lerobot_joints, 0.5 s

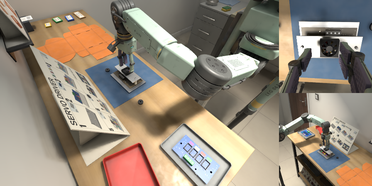R joints -5 106 81 94 73 98 -96, 596 -360 113, 0 1 -100, 8 -100 -1, 55. Torso joints 617. Base. Camera 870 101 564, -38 -50 -78, -80 60 1
{"j1.pos": -5.0, "j2.pos": 106.3, "j3.pos": 80.8, "j4.pos": 94.1, "j5.pos": 73.0, "j6.pos": 98.0, "j7.pos": -96.3, "grip.pos": 45, "t1.pos": 617.5, "forward.pos": 0.0, "left.pos": 0.0, "turn_left.pos": 0.0}

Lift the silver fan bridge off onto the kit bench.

{"j1.pos": -3.7, "j2.pos": 105.9, "j3.pos": 81.6, "j4.pos": 93.7, "j5.pos": 73.7, "j6.pos": 97.1, "j7.pos": -96.6, "grip.pos": 45, "t1.pos": 617.6, "forward.pos": 0.0, "left.pos": 0.0, "turn_left.pos": 0.0}
